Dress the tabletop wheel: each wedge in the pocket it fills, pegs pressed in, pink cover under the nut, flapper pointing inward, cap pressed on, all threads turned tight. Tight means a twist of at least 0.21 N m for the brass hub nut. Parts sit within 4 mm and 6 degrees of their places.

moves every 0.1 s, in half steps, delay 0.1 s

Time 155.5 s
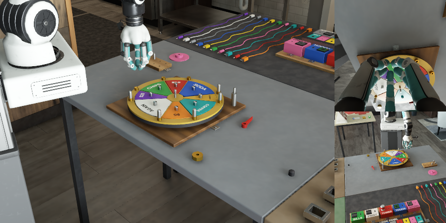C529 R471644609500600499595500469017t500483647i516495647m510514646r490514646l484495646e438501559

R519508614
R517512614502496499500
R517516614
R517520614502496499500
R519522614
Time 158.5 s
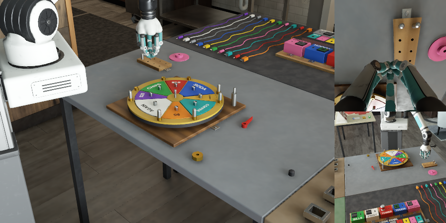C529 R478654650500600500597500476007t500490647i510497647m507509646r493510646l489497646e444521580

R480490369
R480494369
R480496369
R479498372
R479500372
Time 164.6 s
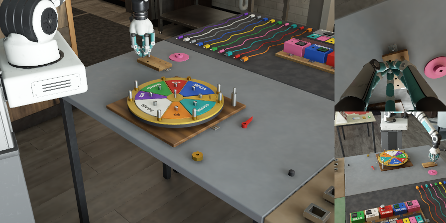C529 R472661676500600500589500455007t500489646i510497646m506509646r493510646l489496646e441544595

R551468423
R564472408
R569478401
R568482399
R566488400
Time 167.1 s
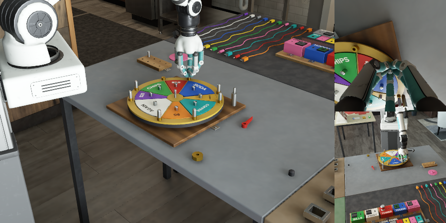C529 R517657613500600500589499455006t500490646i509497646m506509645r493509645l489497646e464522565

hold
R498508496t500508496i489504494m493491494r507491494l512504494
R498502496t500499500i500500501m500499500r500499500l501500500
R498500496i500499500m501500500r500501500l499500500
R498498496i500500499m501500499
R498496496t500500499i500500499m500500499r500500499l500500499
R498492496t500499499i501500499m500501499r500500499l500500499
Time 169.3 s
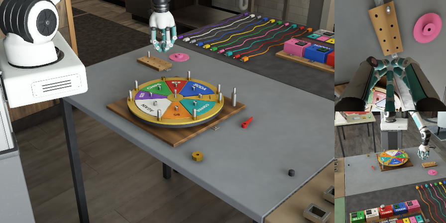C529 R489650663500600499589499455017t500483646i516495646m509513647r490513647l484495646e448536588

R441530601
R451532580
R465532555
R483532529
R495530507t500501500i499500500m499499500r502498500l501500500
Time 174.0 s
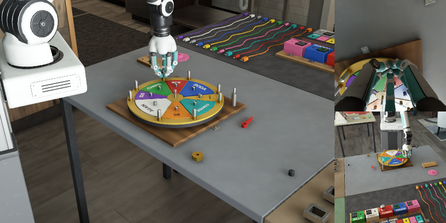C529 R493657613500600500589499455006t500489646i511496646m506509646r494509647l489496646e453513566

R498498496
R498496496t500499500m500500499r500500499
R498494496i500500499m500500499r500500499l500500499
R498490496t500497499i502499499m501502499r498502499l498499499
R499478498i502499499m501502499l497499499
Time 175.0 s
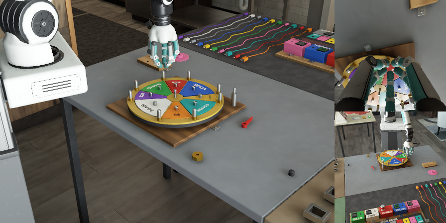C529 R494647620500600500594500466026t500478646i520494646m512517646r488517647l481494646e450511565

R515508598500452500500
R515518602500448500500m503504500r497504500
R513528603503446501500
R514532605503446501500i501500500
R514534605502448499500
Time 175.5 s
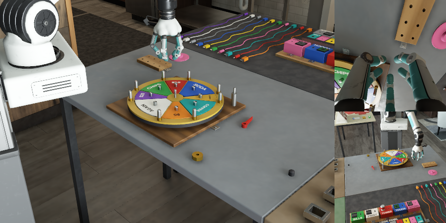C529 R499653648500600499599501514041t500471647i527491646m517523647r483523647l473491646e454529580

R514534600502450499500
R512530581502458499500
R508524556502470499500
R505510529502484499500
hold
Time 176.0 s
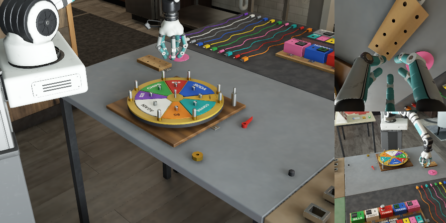C529 R502661668500600499589501546042t500471647i528491646m517523647r483523647l473491646e455551590

R499496498
hold
hold
hold
B503503500
B512512500
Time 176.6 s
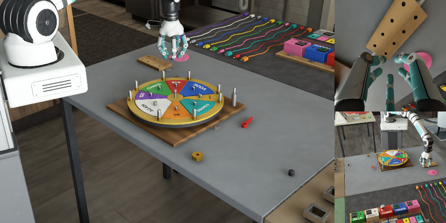C529 R502661668500600499589500546042t500471647i528491646m517523647r483523647l473491646e455551591

B523523500
B531531499
B533532499
B527527500
B516516500
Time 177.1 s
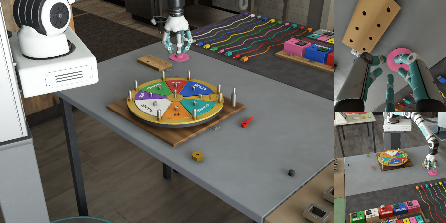C529 R509662687500600499589500546042t500471647i528491646m517523647r483523647l473491646e463551610

hold
hold
hold
hold
hold
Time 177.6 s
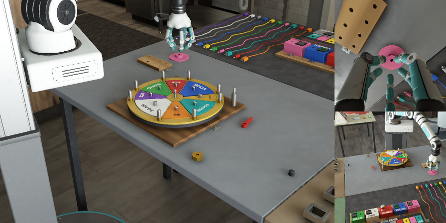C529 R510660688500600500589500546042t500471647i528491646m517523647r483523647l473491646e463551611

hold
hold
hold
R497510499
R496526500
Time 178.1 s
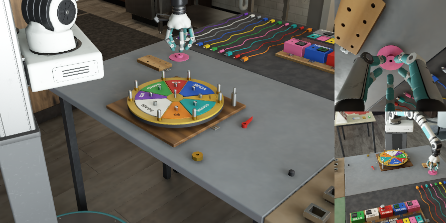C529 R510661689500600500589500546042t500471647i528491646m517523647r483523647l473491646e463551612

R496532500
R499528498503500501500t500502500i499500500m499499500r502498500l501501500
R499520498t500506500i496501500m497496500r504495500l504502500
R498512496
R498504496t500506500i496502500m497496500r504495500l504501500
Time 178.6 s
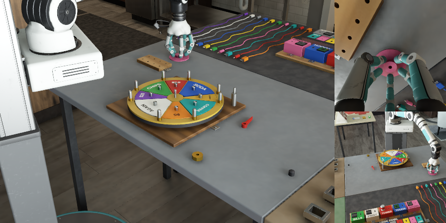C529 R509669690500600500589500546036t500474647i526491647m516521647r485521647l475492646e464556613

Rt500506500i495502500m497496500r504495500l504501500
Rt500501499m497496500r501499499l504501500
Rt500500499i499500500m497496500r500499499l504501500
R499500498m500500499l505501500
Rt500507498i494502497m497495497r505493497l505501498
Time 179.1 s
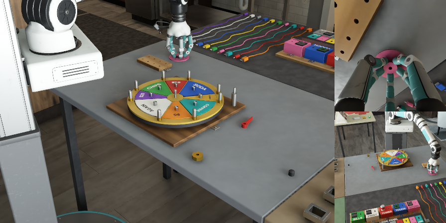C529 R509669690500600500589500546030t500476647i523492647m513518647r486519647l479493647e464556613

Rt500512496i488504494m493491494r509489494l510504494
Rt500514494i483506491m490486491r511485491l514505491
Rl514504492
Rm490486491
Rl513502493
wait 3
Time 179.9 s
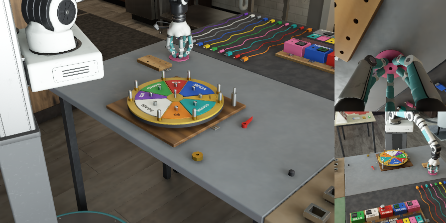C529 R509669690500600500589500546027t500479647i521493646m513518646r487518647l480494646e464556613

hold
R498496496r511487492
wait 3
R499484498i485507493l514502493
R500468496
R498458483500496500500
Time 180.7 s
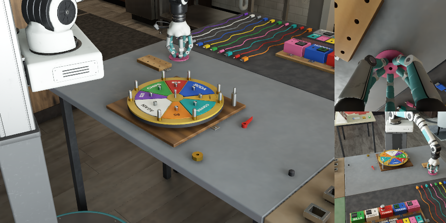C529 R509667690500600500589500546027t500479647i521493646m513518646r487518647l480494646e464554612

R496454464500492500500
R496454439500486500500
R496456415500480500500
R496458397500476500500
R495460391498476501500
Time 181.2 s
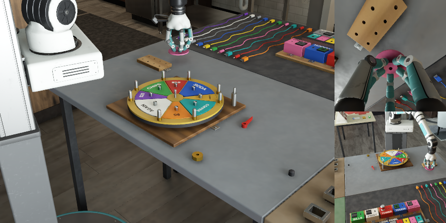C529 R509656675500600501582500557027t500479647i521493647m513518646r487518647l480494646e463531603

R494464389498476501500
R495468391498474501500i485507491r512488492
R495470391498474501500
R495474391498474501500
R495476391498474501500
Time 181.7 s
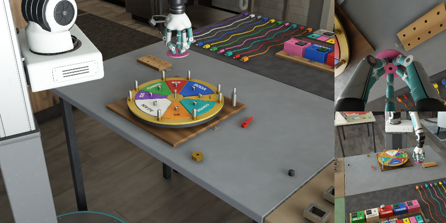C529 R507648645499600500566500575027t500479647i521493646m513518646r487518647l480494646e460512586

R495480391498474501500
R493484392500476500500
R493488392500476500500
R495492391497474499500
R495496391497474499500
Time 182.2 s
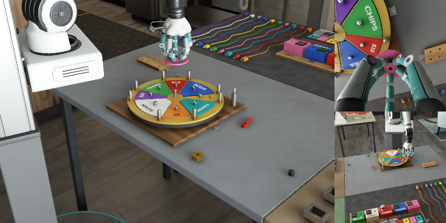C529 R505643616499600501547500589027t500479647i521493646m513518646r487518647l480494646e457501571

R495502391498474501500
R495506391498476501500
R495510391500476500500
R495514395500476500500
R495520413498478501500
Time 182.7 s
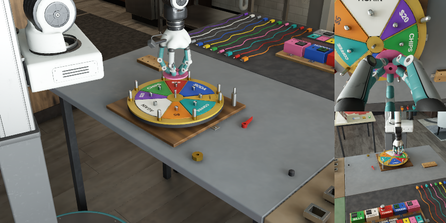C529 R504645586499600500524500597027t500479647i521493646m513518646r487518647l480494646e457496558

R496522439498484501500
R497514468
R499502489499498498500
hold
R497498499
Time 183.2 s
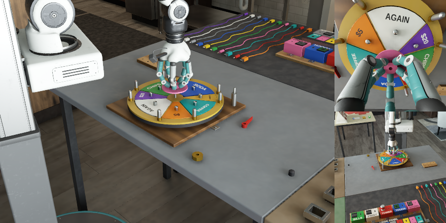C529 R504649576499600500515500599027t500479647i521493646m513518646r487518647l480494646e459497556

hold
R499502498
R500506500499500503500i486508492m489486492r513489493
R500512500
R499518498
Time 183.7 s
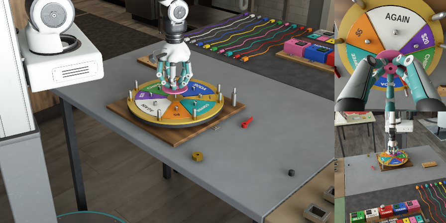C529 R503650576498600499515501599027t500479647i521493646m513518647r487518647l480494646e461498557

R499520498
R499528498i485505492m490486491r510485491l513504493
R499536498
R499542498
R498548496
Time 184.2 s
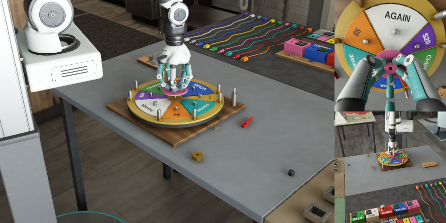C529 R504652576499600500515501599026t500479646i522492646m513517645r488516645l481494645e463499557

R498550496
R498552496
hold
R504502500500500500500
hold
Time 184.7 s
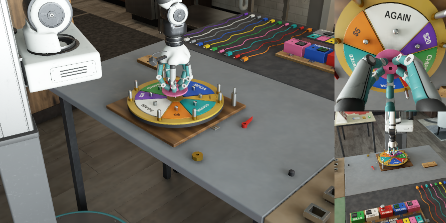C529 R503652576499600500515500599026t500478646i522492646m513516645r488516645l481494645e462499557

hold
hold
hold
R499504498
R499500498
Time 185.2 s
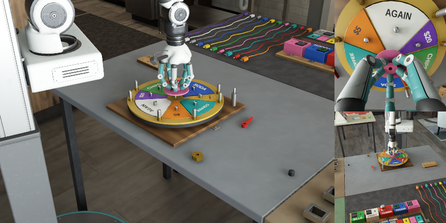C529 R504652576499600500515500599026t500479647i521492646m513517646r487517646l480494646e462499557

hold
R498498496
R496496497
R496494497
R497494499499500498500
R496498497
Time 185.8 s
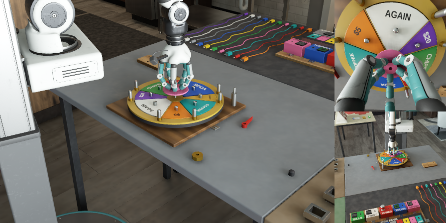C529 R504651576499600500515501599027t500479647i521492646m513517646r487517646l480494646e461498557

R496500497499500498500
R497502499
R497506499
R499508498
R498510496
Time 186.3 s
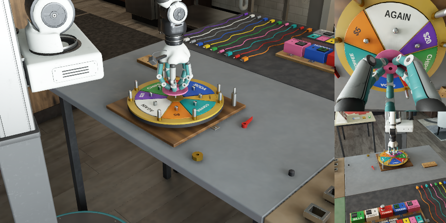C529 R504652576500600499515501599027t500479647i521492646m513517646r487517646l480494646e462499558

R498510496
R499510498
R499510498
R499510498
R499510498
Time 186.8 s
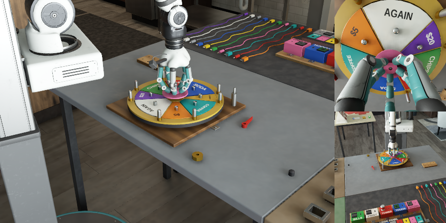C529 R504655576500600499515501599027t500479647i521492646m513517646r487517646l480494646e464500559

R499510498
R499510498
R499508498
R499506498
R499506498
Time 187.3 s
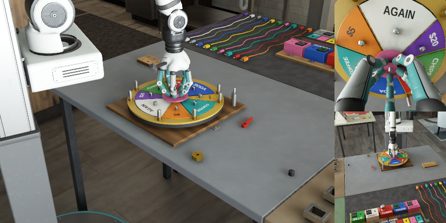C529 R504658576500600499515501599027t500479647i521492646m513517646r487517646l480494646e466502560

R498506496
hold
hold
R499498498
hold
hold
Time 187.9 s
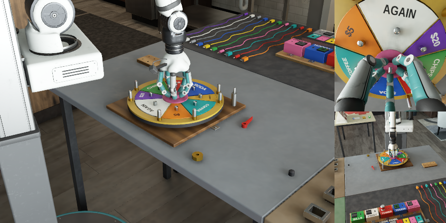C529 R504659576500600499515501599026t500479647i521492646m513517646r487517646l480494646e467503560

hold
Rt500511495i486504494m491487493r511488492l512504494
Rt500505498i494502497m496494497r505494497l505502497
R498500496t500499500i500501500m499500500r500500501l499500500
Ri501500500m500501500r499500500
Rm500501500r499501500
Rt500500499i501500499m501501499l500500499
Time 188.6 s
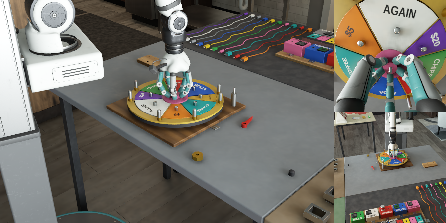C529 R504659576500600499515501599030t500477647i523492647m514519647r486518647l478494646e467502560

Rt500498499i502500499m501502499r499502499l498499499
Rt500494500i506499500m504505500r496505500l494498500
Rt500494500r496506500l494497501
Rr496507500l496498501
Rr497505500
Rm501502501r499502500
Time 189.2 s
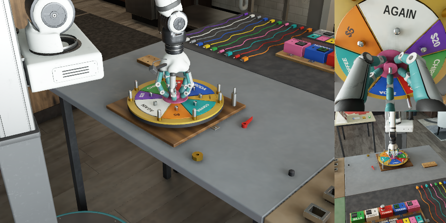C529 R504659576500600499515501599042t500471647i528491646m517523646r482524646l473492646e467503560

R499498498r501499500
R499486498m501503501
R499470498t500501500m501501500r500500501
R501458488500496500500i498501500m499499500r501498500
R503454474500492500500t500503499i496501499m497495498r502497499l504501499
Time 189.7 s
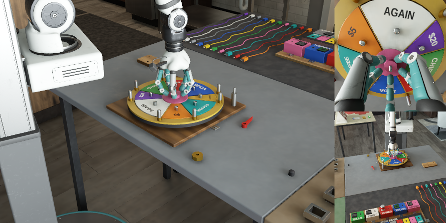C529 R504655576500600499515501599044t500471647i529491646m518524647r482525647l473492646e463499558

R508458449500482500500t500501500i500500501m500499500r500499500l500499500
R513466424501472502500i500500501r500500501
R518476406501468502500i500500501m501501501r500500501l499499501
R521486398500464500500
R520496396500462500500
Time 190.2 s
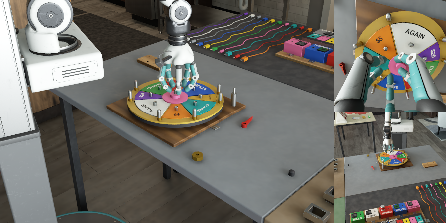C529 R507646558500600500492500600041t500472647i527491647m517523647r483523647l473491647e458495545

R519504394498462501500
R519514394497464499500
R520522396499464498500
R520530396500462500500
R519538394498462501500
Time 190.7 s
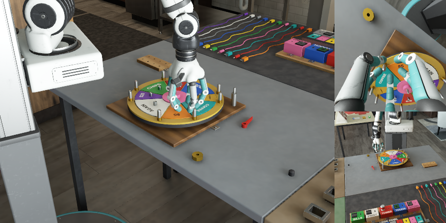C529 R513649530500600500459500591040t500472647i527491647m517523647r483523647l473491647e465498533

R520540396497462499500
R518540397499462498500
R516538411500468500500
R512532434498476501500
R506520463497486499500
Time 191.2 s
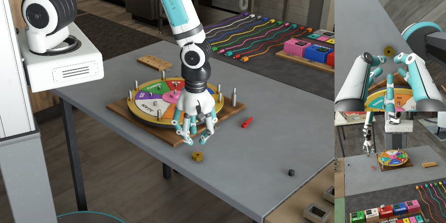C529 R517660504499600501432499573040t500472647i527491647m517523647r483523647l473491647e474507518

R502506486
hold
hold
hold
hold
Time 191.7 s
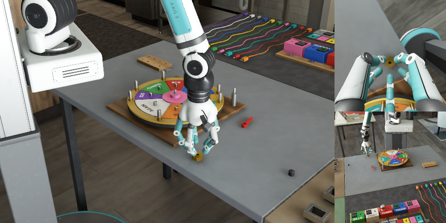C529 R518661501500600500429500570040t500472647i527491647m517523647r483523647l473491647e475508517

R499500503
R498500505
hold
hold
R497512499
R497528499
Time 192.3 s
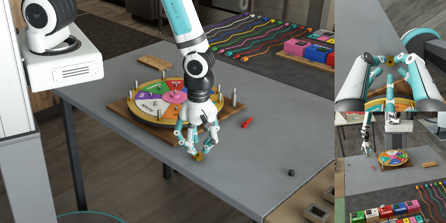C529 R518662501500600500429500570040t500472647i527491647m517523647r483523647l473491647e476509517

R498534501
R500532500t500502500i497501500m498498500r501498500l502501500
R500524500t500505500i494502500m496496500r503495500l505502500
R497514499m496496500l505502500
Rt500505500i494502499m496495499r504495499l506502499
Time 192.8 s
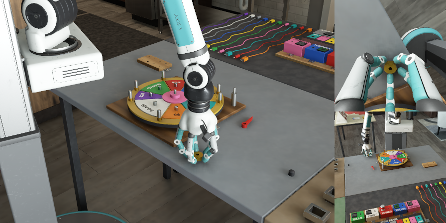C529 R518670501499600500429500570034t500475647i523492647m515521647r485520647l476492647e480514515

Rt500505500i494502500m497495500r504495500l505502500
R498500501t500505500i494502500m497495500l501500500
Rt500502499i496501498m498497498r502498498l504501498
R498502501t500506496i490503494m494491494r506492494l511504494
Rt500511493i484505489m490486490r510486490l518506490
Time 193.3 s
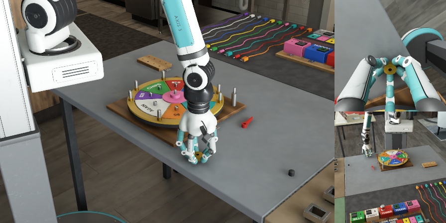C529 R518670501500600500429500570027t500479647i520493648m513518647r487517647l478493647e480514515

R498498501500498500500t500512493i482506489m489485489r511485489l519506489
R497484504m489486490r511486490l518506490
R496466509500496500500
R492450529500490500500
R488440553500482500500l517507491
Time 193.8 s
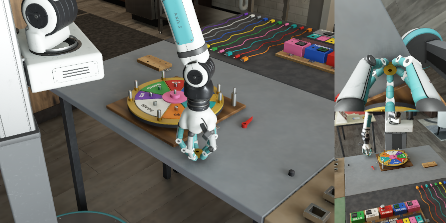C529 R518666503499600500427500568025t500480646i519494646m512516646r488516646l480493646e477509518

R484436575500472500500
R481436588500466500500
R478442594500466500500
R478448596502466499500
R480462595503466501500
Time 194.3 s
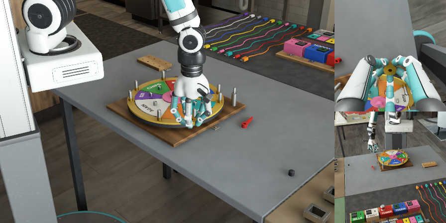C529 R513650525500600499411501545025t500480646i519494646m512516646r488516646l480493646e463497533

R480474595501466502500
R480488595501464502500i483504491m488487491l517508490
R480498595503464501500
R479506593503466501500
R479512593502466499500
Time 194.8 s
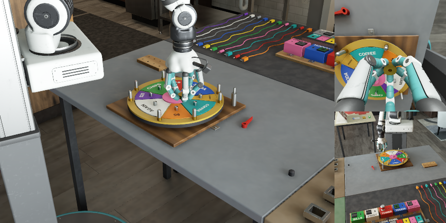C529 R508645551500600499401500514025t500480646i519494646m512517646r488516646l480493646e458495545

R480516595500466500500
R482518589501468502500
R485518572503472501500
R490514552503480501500
R493508526503490501500
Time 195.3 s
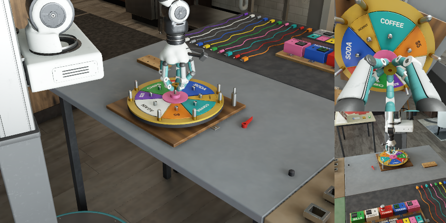C529 R504650574500600498401499484025t500480646i519494646m512517646r488516646l480493646e460498556

R496502506
hold
hold
hold
hold
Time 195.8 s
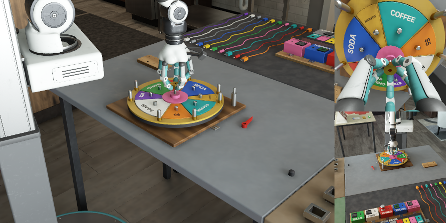C529 R503651576499600499402499482025t500480646i519494646m512517646r488516646l480493646e461498557

R502498495
hold
hold
hold
R499502498
R499506498
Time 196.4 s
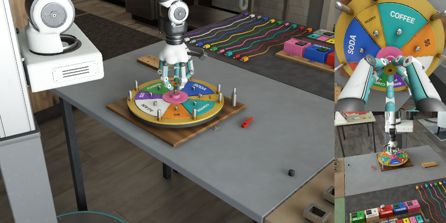C529 R504651576499600499402499482025t500480646i519494646m512517646r488516646l480493646e461498557

R499510498t500510495m487487491l517508490
R499512498
R499512498
R499510498
R499506498
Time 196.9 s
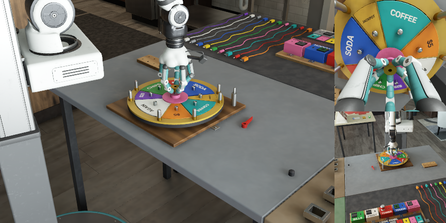C529 R504654576499600499402499482025t500480646i519494646m512517646r488516646l480493646e464500558

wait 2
R501500497
hold
Ri483503491m487487490l517508490
R501500497500504500500
R500500496500528500500
